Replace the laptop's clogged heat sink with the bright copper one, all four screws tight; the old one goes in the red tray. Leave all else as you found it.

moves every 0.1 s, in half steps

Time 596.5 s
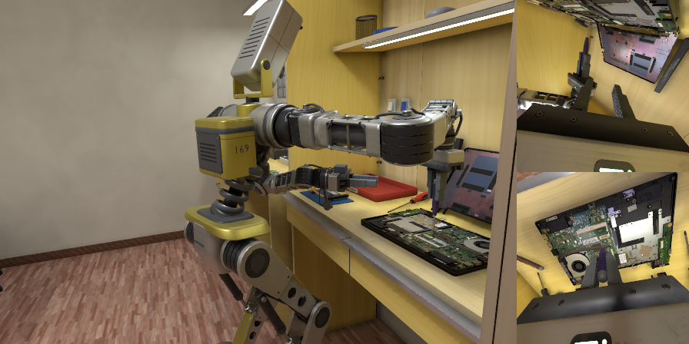C513 R612568456500600500484500599013e567520399 L585563485590500457543500590036e502581571

R500500500500618500500e496506499
R500500500500618500500
R500500500500618498500
R500500500500618500500
R500500500500618500500
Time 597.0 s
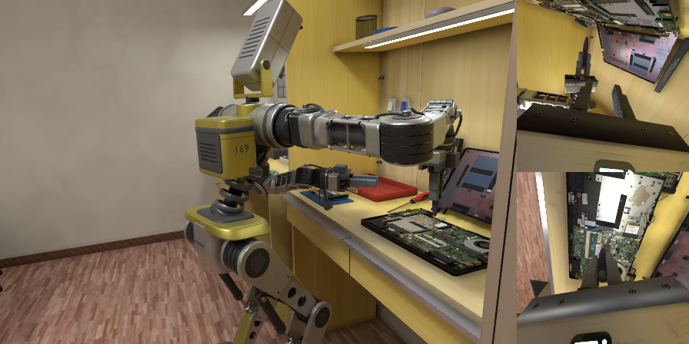C513 R612568455500600500575500566013e567520399 L585563485590500457543500590036e502581571

R500500500500618500500e500504502
R500500500500618500500
R502500500500610500500
R500506500500568500500
R500510500500524500500
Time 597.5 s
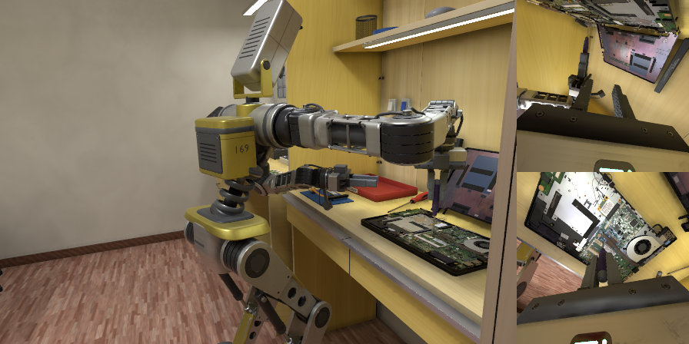C513 R612569456500600500594500465013e567520399 L585563485590500457543500590036e502581571

R500508500
hold
hold
R500506500500450500500
R500506500500400500500
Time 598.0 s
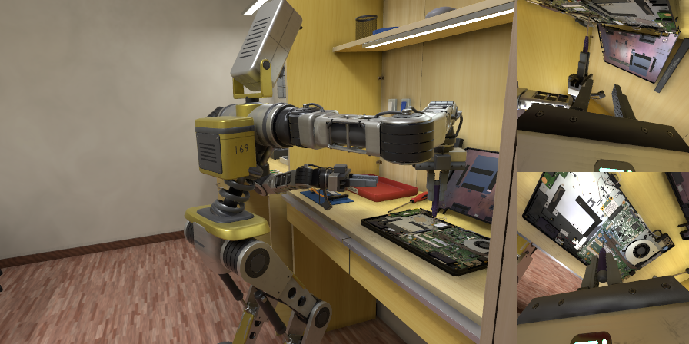C513 R612569456500600500599500487013e567520399 L584563485590500457543500590036e502581571

R500506500500380500500e498506502
R500506500500378500500
R500506500500380500500
R500506498500380500500
R500506498502380500500
